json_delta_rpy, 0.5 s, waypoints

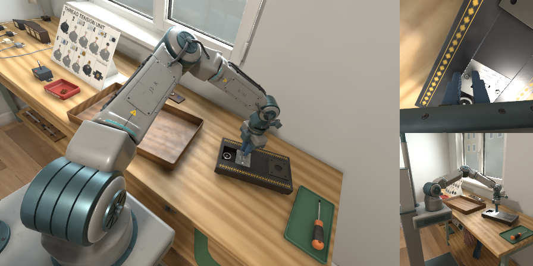R 626 -137 64, 1 0 -100, -58 -82 0, 16. Base. Camera 3 -196 662, 66 29 -69, 55 -81 18

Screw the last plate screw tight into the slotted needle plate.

{"arm": {"position": {"x": -0.1, "y": -0.9, "z": 0.0}, "rotation": {"roll": 0.0, "pitch": 0.1, "yaw": 59.3}}, "base": {"forward": -0.1, "left": 0.0, "turn_left": 0.0}}
